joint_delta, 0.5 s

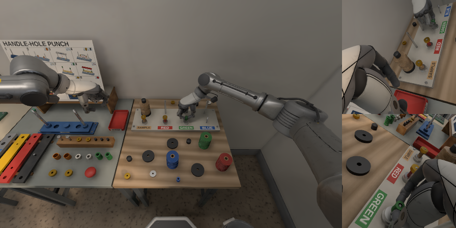R joints 58 37 -58 82 100 -68 -48, 634 -82 56, -14 -1 -99, -8 100 0, 3, tips 17 37 122, 19 63 123, 7 48 70, -11 45 62. L joints 84 92 -98 131 79 -30 17, 549 299 223, 0 0 -100, -70 71 0, 12, tips 16 -31 122, 18 -71 123, 7 -47 80, -11 -43 71. Torso joints 752. Base. Head 0 48. Camera 135 1 648, 67 0 -75, 0 -100 0

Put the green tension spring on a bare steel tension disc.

R491490497483493506486499t500500500m500500500r500500500 L500500500500500500500501t500500500i500500500m499500500r500500499 B500500500
